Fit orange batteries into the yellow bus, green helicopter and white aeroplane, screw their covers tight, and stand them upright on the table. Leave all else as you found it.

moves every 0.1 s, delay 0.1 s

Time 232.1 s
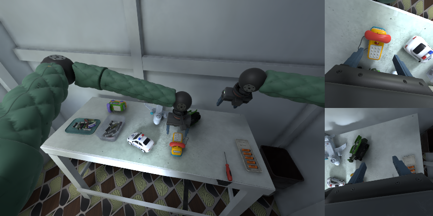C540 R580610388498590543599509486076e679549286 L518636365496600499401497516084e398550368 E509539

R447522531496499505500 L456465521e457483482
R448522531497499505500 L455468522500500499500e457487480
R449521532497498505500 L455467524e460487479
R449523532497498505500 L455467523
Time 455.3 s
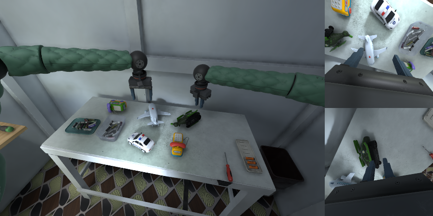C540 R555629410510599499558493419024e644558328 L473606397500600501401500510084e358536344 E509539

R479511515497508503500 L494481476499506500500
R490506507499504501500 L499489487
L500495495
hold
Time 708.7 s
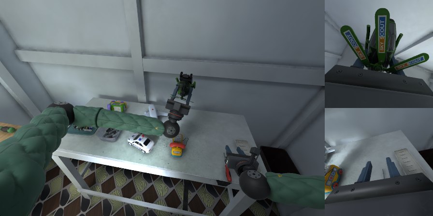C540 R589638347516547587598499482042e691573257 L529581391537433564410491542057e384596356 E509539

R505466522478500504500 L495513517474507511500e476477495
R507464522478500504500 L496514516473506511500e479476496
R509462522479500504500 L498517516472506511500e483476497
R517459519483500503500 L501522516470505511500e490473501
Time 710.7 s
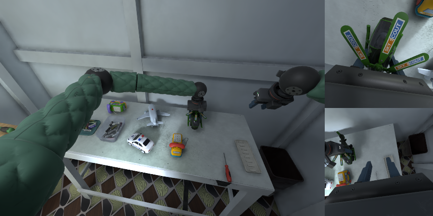C540 R610597367508587549599500484042e693545249 L556655406507600500402506516057e433569374 E509539

L498510499500500500500
L499500499
L500497500
R499499499
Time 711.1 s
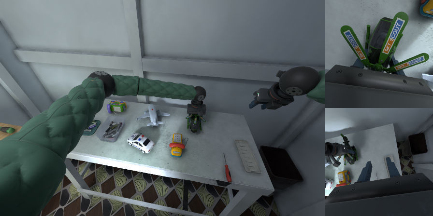C540 R610597367508587549599500484042e693545249 L556659406506600500402506516057e434571375 E509539

hold
hold
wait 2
R498498499 L499498499
L499500498
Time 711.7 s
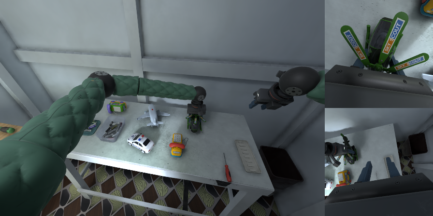C540 R610597367508587549599500484042e693545249 L556659406506600500402506516057e434571374 E509539

L499502498
L499503499
L499503499
L499503499
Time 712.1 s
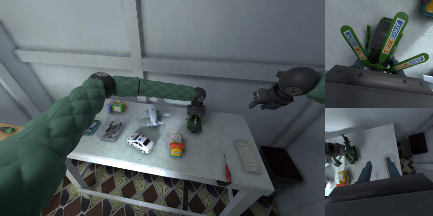C540 R610597367508587549599500484042e693545249 L556661406506600500402506516057e434572374 E509539

L499502499
L499501499
L499498499
hold
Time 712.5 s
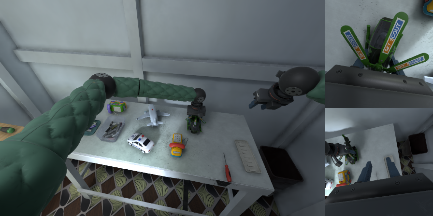C540 R610597367508587549599500484042e693545249 L556661406506600500402506516057e434573374 E509539

hold
hold
hold
hold
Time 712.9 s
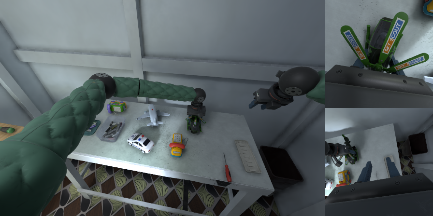C540 R610597367508587549599500484042e693545249 L556661406506600500402506516057e434573374 E509539

L499498499501500500515
hold
hold
hold
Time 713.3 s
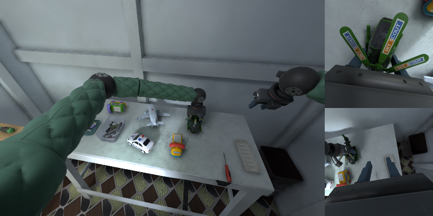C540 R610597367508587549599500484042e693545249 L556661406506600501402506516072e434572374 E509539

hold
hold
L498485499500499500507
L498471499500499500512
L499460499
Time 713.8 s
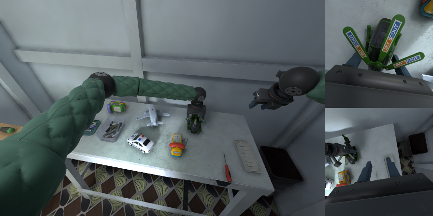C540 R610597367508587549599500484042e693545249 L556656406506600501401506516084e433570374 E509539

L499456497500502500500e502480502
L499454491500509500500e501477502
L499458481501518500460
L498472466502533501460
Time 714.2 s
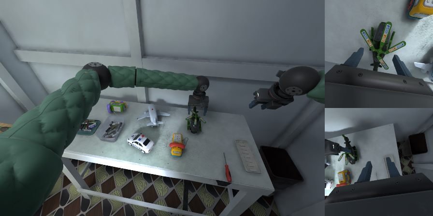C540 R610596367508587549599500484042e693545249 L556637402506600501405506529084e430559375 E509539

L499484453502547501460e500493500
L501494448502553501477e505495501
Re499500505 L505498449503553501500e510499502
L512508450502554502500e520506502
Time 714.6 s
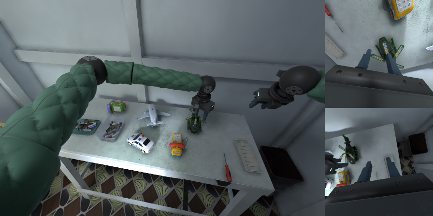C540 R610596367508587549599500484042e693545249 L557633382505600501450502587042e430555375 E509539

Re499497505 L519511454502554502500e529507502
L522519455502554502500e534513501
L523516457502553501500e536510500
L522520454501555501500e538513499
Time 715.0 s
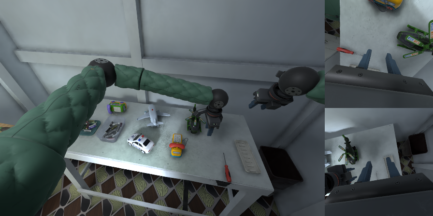C540 R610598368508587549599500484042e693545250 L566642362503600501528499596042e442559376 E509539

L522517455501554501500e539511498
L523518454501554501500e541509497
L523517456501553501500e540508496
L523517456501554501500e542510494
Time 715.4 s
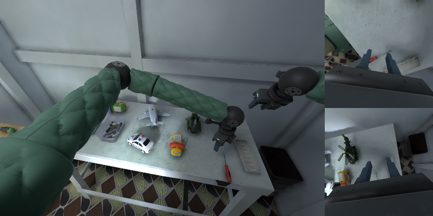C540 R610597368508587549599500484042e693545250 L577649343501600500589499546042e458561375 E509539

L521516459500550501500e540509493
L516512468500539500500
L511508477500528500500
L505503487500515500500
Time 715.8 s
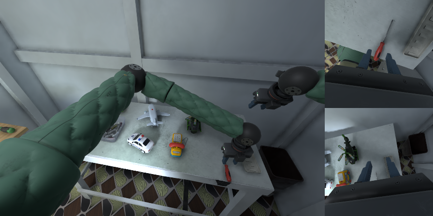C540 R610597368508587549599500484042e692545250 L584656329500600500599500487042e471563372 E509539

hold
hold
hold
hold
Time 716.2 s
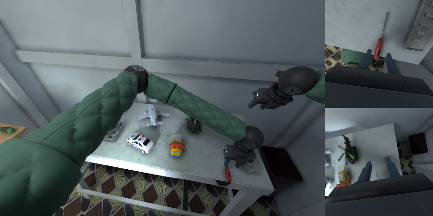C540 R610597368508587549599500484042e692545250 L584656328500600500599500483042e472563372 E509539

hold
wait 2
L499509499
L499520498500501500500
L498527498
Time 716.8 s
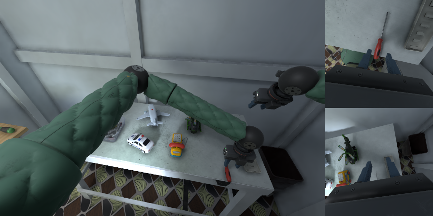C540 R610597368508587549599500484042e692545250 L585659328500600500599500483042e473566372 E509539

L498527499
L499523499e505516497
L499518498e505513497
L499508499e504507498
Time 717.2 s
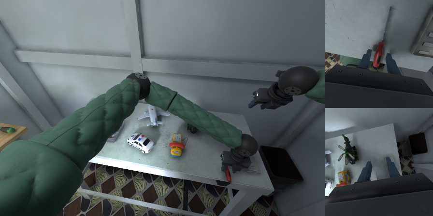C540 R610597368508587549599500484042e692545250 L584670328500600500598500482042e474572371 E509539

Le501505499
hold
L499499499500500500460
L499499499500500500460
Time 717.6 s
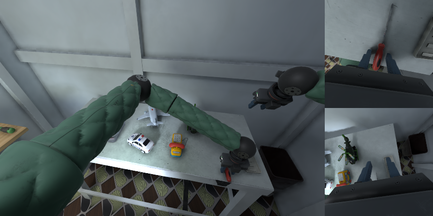C540 R610597368508587549599500484042e692545250 L584672328500600500598500482042e474573371 E509539

L499499499500500500460
L499498499500500500462
hold
hold
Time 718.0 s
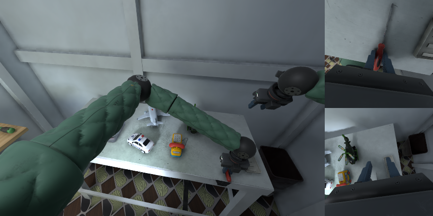C540 R610597368508587549599500484042e692545250 L584672328500600500598500482021e474573371 E509539

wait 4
L498485500
L494471502500498499500
L481463511501493499500
L467464519500487500500e465478509
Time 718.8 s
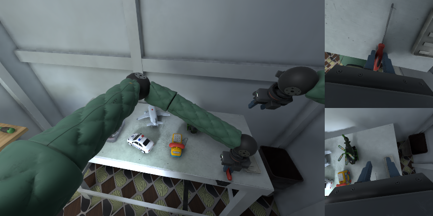C540 R610597368508587549599500484042e692545250 L582664329501600500599499485021e468567373 E509539

L456469525499483500500
L451474529500480500500
L448478530500479500500
L450479529500480501500e445487502
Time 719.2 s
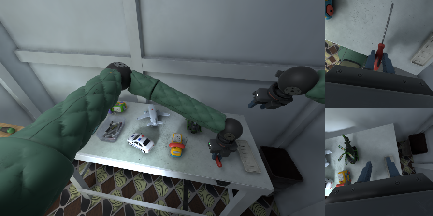C540 R610597368508587549599500484042e693545250 L564652340501600501599499511021e445559376 E509539

L450478530500480501500e445484500
L449478530500480500500e443486496
L449479530500480500500e445490493
L449478530500480500500e445489491
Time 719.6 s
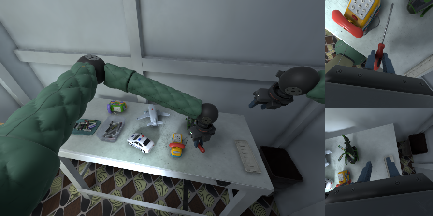C540 R610597368508587549599500484042e693545250 L542644353501600501591499540021e419552374 E509539

Re499501504 L449479529499480500500e448491488
L449478530500480500500e450488486
Re499506504 L448480530500479501500
L450476530500480501500
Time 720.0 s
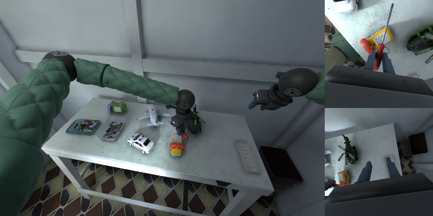C540 R610598368508587549599500484042e693545249 L521636367501600500575499566021e395548367 E509539

L449480530500480500500e454493480
L449476531500480500500e457489479
L449478529500480500500e462494479
L448478530500479500500e464494478
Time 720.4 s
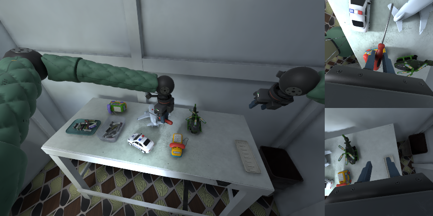C540 R611597368508587549599500484042e694545249 L500626380501600500552500585021e375543357 E509539

L449478530500480500500
L450478530500480500500
L449479530500480500500e472496479
L449478530500480500500e475495480
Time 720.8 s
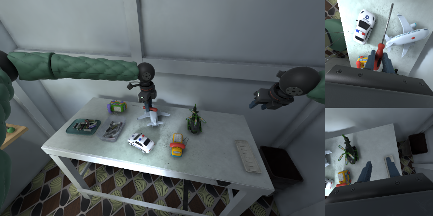C540 R611596368508587549599500484042e694545249 L478616394501600500523500597021e359540346 E509539

L449478530500480501500e480497483
L449479529500480501500e481498483
L449478530501480500500e483499484
L449478530501480500500e486498486
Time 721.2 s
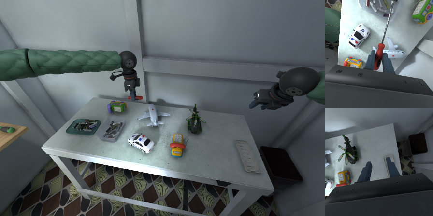C540 R611597368508587549599500484042e694545249 L456607407501600500493500600021e349538337 E509539

L449479530500479500500e489498489
L448481530500479500500e492497491
L447488531500478500500
L447497531500477501500
